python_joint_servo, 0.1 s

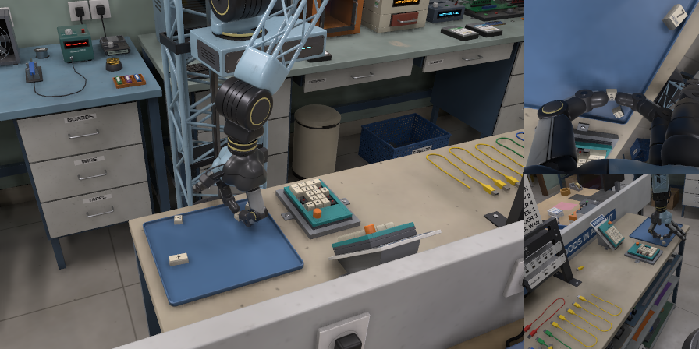R joints -7 53 -45 115 54 41 99, 552 -278 16, -8 -1 -100, -99 -14 8, 10, tips 0 -18 159, 30 122 160, 0 16 161, -30 125 157. Torso joints 564. Camera 1317 -691 686, -71 44 -55, 52 86 1
arm.servo_j([-0.128, 0.922, -0.790, 2.011, 0.947, 0.712, 1.727])
arm.gripper.move(0.010)
arm.move_thumb(0.000, -0.018, 0.159)
arm.move_index(0.030, 0.122, 0.160)
arm.move_middle(0.000, 0.016, 0.161)
arm.move_ring(-0.030, 0.125, 0.157)
torso.move(0.564)

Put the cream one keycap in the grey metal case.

arm.gripper.move(0.007)
arm.move_thumb(0.000, -0.018, 0.157)
arm.move_index(0.030, 0.120, 0.160)
arm.move_middle(0.000, 0.013, 0.159)
arm.move_ring(-0.030, 0.118, 0.162)
